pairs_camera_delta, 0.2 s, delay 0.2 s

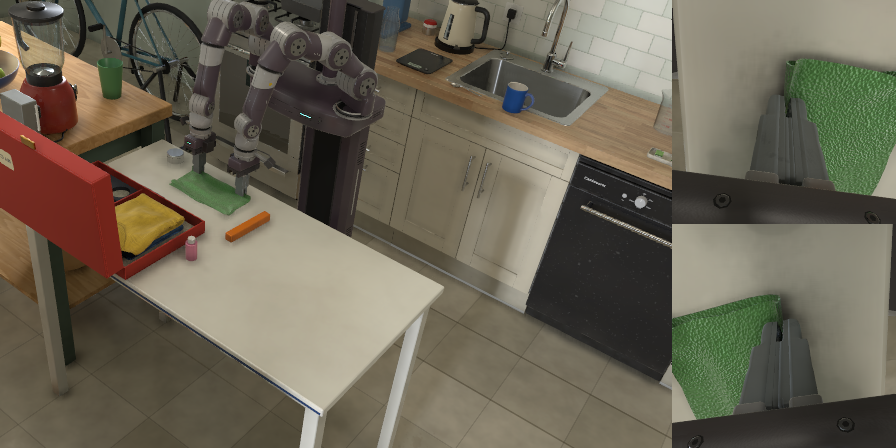R -440 -178 2274, -15 83 54, 58 -37 72, 2. L -294 -103 2198, -16 83 54, -58 36 -73, 2. Base. Camera 2048, 12 -81 -58

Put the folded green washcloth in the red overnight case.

R: position x=+8 y=-26 z=-9 rotation rx=+0.5 ry=+5.3 rz=+2.9 grip=+46 | L: position x=+12 y=-24 z=-12 rotation rx=+1.4 ry=-4.4 rz=-3.6 grip=+48 | base forward=+0 left=+0 turn_left=+0.0
